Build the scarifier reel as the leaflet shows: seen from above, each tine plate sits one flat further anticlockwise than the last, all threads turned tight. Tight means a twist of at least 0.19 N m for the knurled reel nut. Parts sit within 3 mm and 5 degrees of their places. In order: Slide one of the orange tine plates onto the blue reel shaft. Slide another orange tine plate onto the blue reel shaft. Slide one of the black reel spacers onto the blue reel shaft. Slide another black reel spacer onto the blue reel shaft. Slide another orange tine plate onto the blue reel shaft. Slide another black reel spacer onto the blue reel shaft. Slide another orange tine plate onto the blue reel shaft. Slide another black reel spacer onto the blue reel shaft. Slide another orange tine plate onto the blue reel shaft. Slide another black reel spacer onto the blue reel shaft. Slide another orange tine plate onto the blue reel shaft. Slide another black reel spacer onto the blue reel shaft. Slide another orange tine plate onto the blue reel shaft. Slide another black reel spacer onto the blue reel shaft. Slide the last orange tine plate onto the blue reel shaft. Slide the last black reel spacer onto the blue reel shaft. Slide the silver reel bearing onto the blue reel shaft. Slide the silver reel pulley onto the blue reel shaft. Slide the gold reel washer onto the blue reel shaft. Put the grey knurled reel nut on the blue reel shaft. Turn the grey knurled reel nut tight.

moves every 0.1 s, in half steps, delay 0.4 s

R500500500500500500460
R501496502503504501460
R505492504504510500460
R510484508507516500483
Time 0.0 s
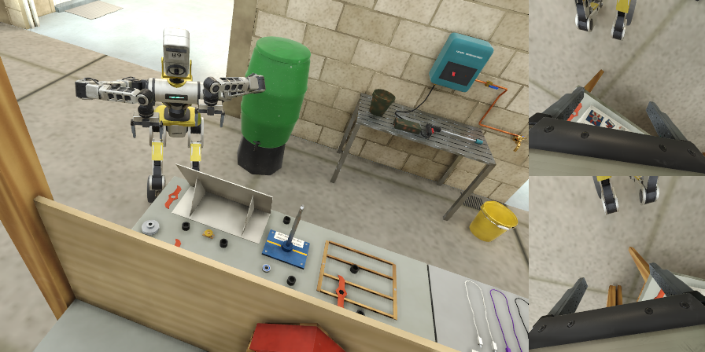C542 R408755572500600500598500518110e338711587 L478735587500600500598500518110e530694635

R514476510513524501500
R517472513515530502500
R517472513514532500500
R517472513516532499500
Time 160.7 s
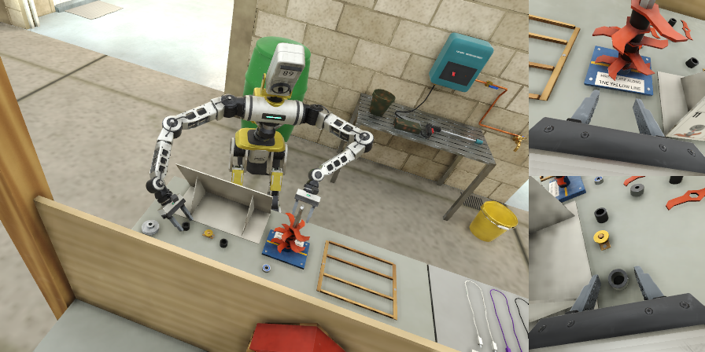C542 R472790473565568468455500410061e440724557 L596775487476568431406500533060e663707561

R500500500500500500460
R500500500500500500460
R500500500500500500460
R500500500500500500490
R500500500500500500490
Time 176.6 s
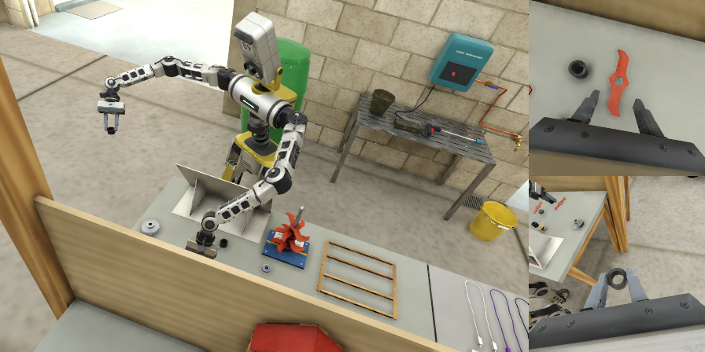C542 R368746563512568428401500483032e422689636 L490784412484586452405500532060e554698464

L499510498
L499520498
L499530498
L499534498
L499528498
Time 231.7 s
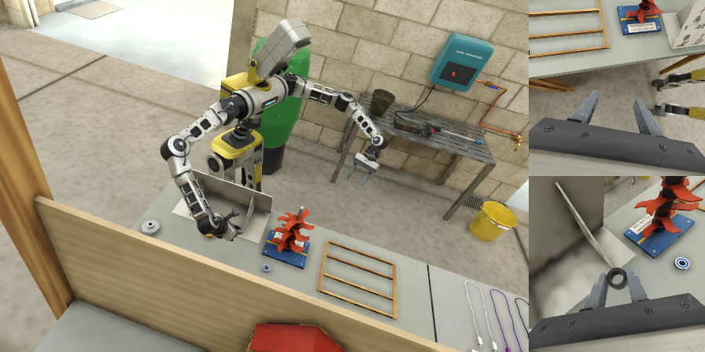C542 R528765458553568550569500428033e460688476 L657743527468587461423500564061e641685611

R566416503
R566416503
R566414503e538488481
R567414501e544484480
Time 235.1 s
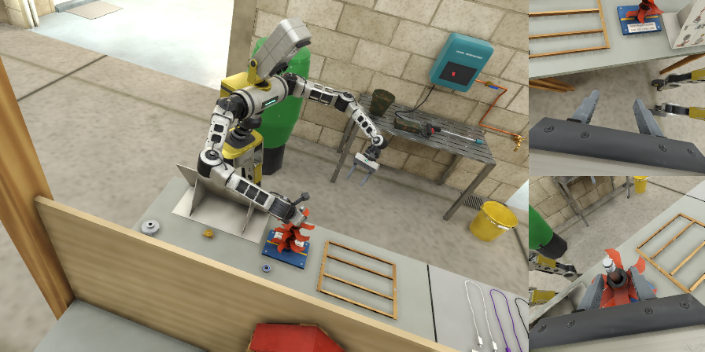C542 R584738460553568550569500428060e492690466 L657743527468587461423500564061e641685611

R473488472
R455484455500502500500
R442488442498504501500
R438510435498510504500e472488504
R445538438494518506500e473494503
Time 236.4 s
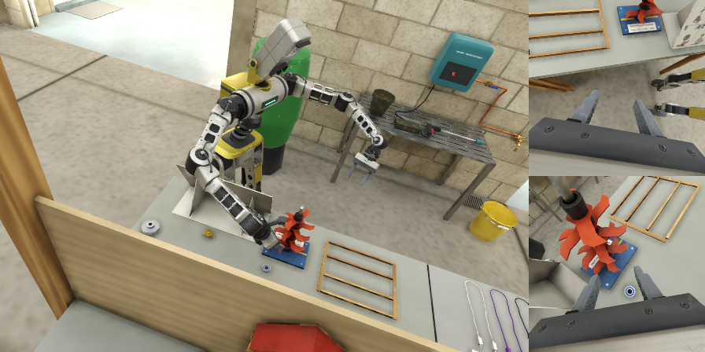C542 R565757438558576529545500411060e482692467 L657743527468587461423500563061e641685611

R499556494498508504500
R499534498
R500514500
hold
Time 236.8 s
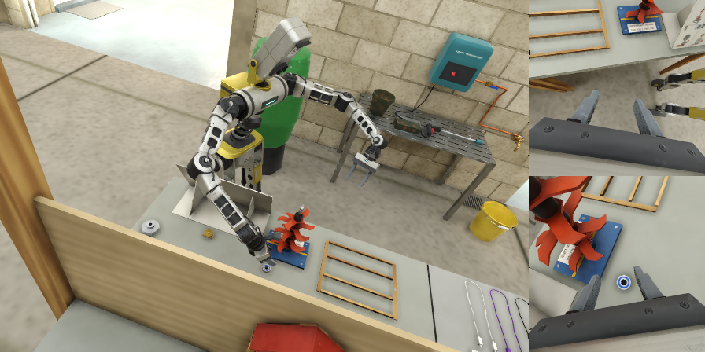C542 R563777434556581515526500403060e484698468 L657743527468587461423500563061e641685611

hold
R500500500
hold
R500506500
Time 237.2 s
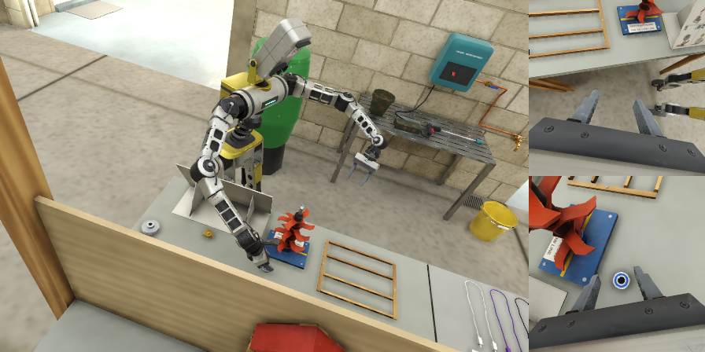C542 R563784433555582514524500403060e487702469 L657743527468587461423500564061e641685611

R501514497
R501524497
R501534497
R499534498
R499526498
R499514498
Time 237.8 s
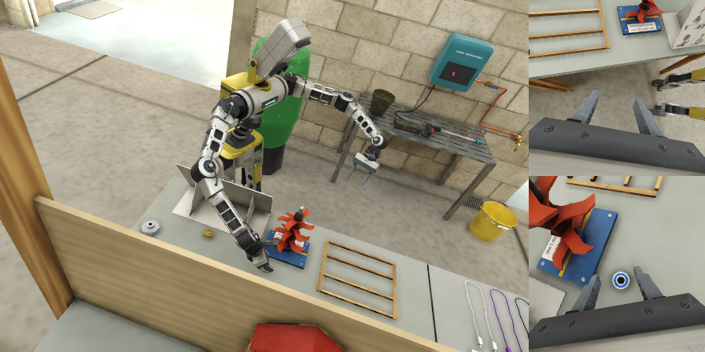C542 R562786433556582514524500403060e488703469 L657743527468587461423500564061e641685611

hold
hold
hold
R500500500500502500460
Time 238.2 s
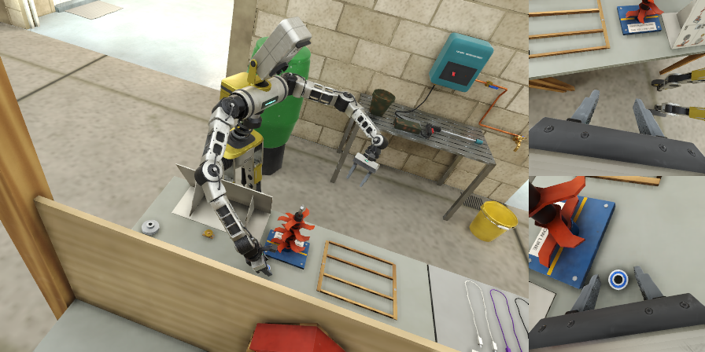C542 R562792433555582514524500403060e491708470 L657743527468587461423500564061e641685611

R500500500500502500460
R500500500500500500460
R500500500500500500490
R500500500500500500490
R500500500500500500490
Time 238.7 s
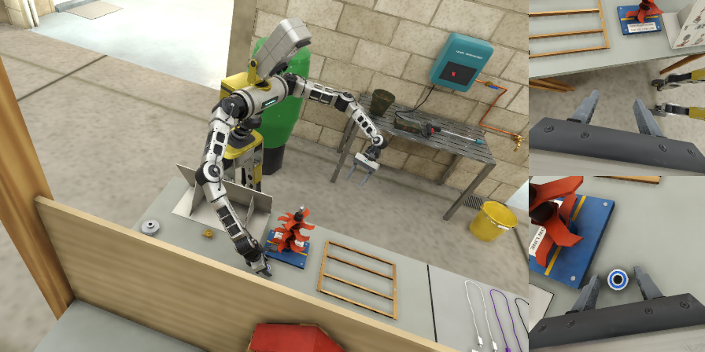C542 R562793433556582513524500403055e492708470 L657743527468587461423500564061e641685611

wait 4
R500480500
R500458500
R501428502500498500500e473450486
R503406505
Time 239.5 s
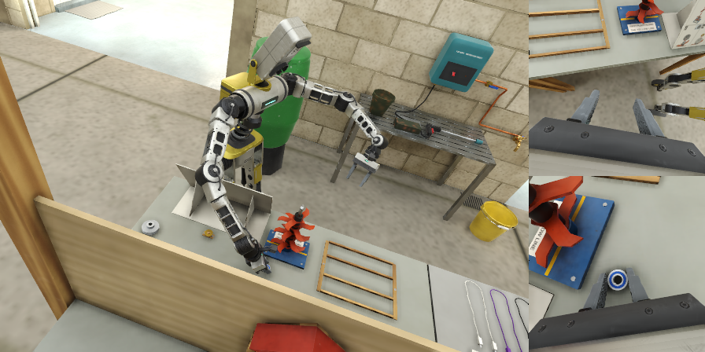C542 R562793433556582513524500403034e492708470 L657743527468587461423500564061e641685611

R504396507500496500500
R509394511502494499500
R511394514502492499500
R512394516500492500500
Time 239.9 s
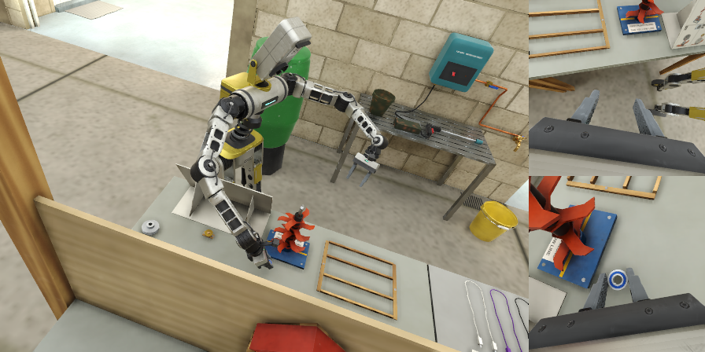C542 R563781433556582513524499403034e487702469 L657743527468587461423500564061e641685611

R512394516500492500500
R512394516500492500500
R512396516501490502500
R516396518501490502500e507470496
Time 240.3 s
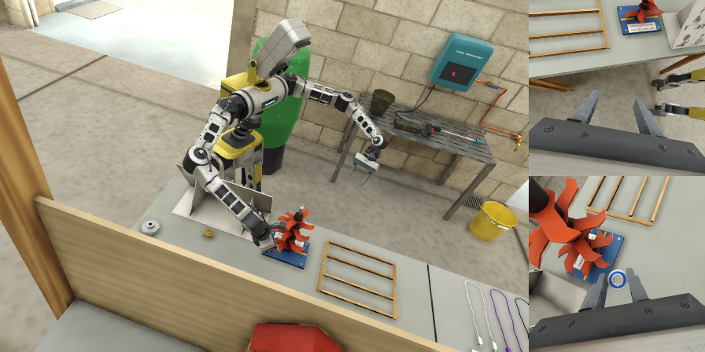C542 R565758435555582516528500404034e480691468 L657743527468587461423500564061e641685611

R524400527502492499500e511470498
R531408537502492499500e517472497
R543428553500494500500
R556450566500496500500
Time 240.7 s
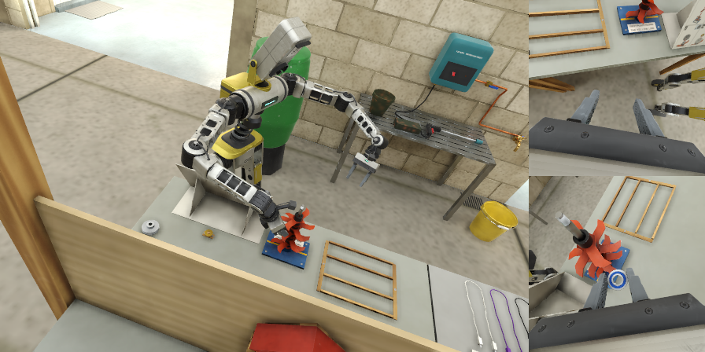C542 R567734439553582520535500406034e478684468 L657743527468587461423500564061e641685611

R557478568
R550502561
R531520537
R512526516
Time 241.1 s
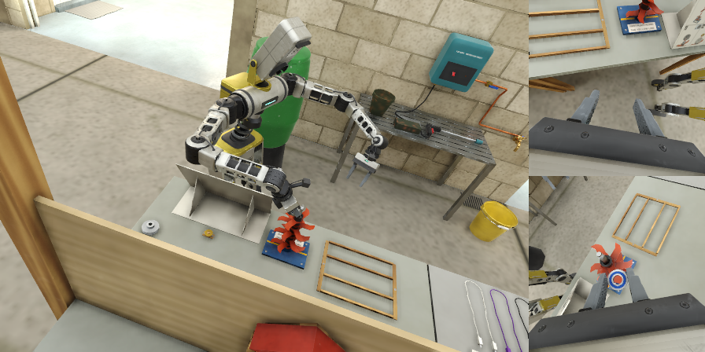C542 R576716449552582522539500408034e481678467 L657743527468587461423500564061e641685611

R502518503
hold
hold
R500500500
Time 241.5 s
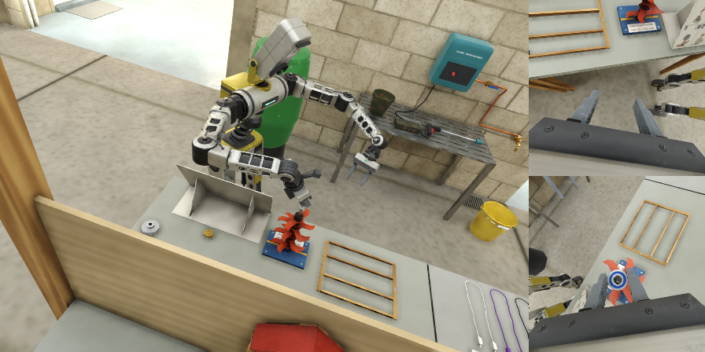C542 R585717459552582523540500408034e487678466 L657743527468587461423500564061e641685611

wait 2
R501512502
R502524503
R501526502
R500522500
